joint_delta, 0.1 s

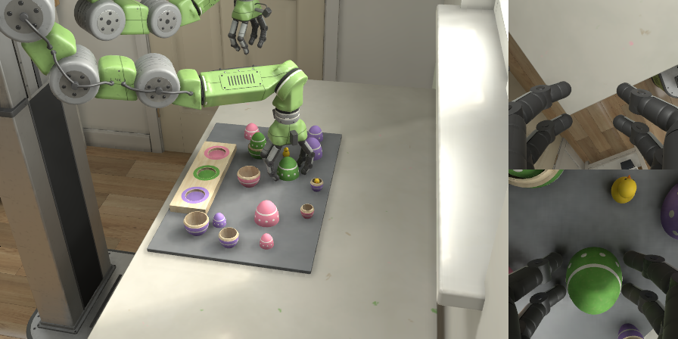R joints -29 22 41 24 33 -106 30, 549 61 27, 0 0 -100, 85 53 0, 59, tips 19 -37 147, 18 37 147, -18 38 147, -18 -37 147. L joints 51 -19 83 49 59 -147 69, 342 514 156, 0 0 -100, -49 -87 0, 43, tips 18 30 147, 18 -29 146, -18 -29 146, -18 29 146. Torso joints 702. Base. Camera 800 -1234 946, -21 79 -57, 97 23 -3

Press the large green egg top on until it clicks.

R500498500502498502499501t500500500i500500500m500500500r500500500 L500500500500500500500501t500500500i500500500m500500500r500500500 B500500500
